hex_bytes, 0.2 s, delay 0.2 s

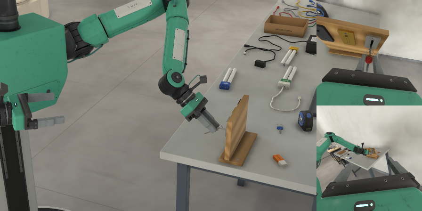R -287 673 1292, 92 7 39, 38 13 -91, 110. L 193 867 1532, 70 65 -30, -39 -1 -92, 23. Base. Camera 1825, 0 46 89, 100 -1 0

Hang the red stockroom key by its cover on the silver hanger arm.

80080080080080080000081D7FD83B800800800D62800800800
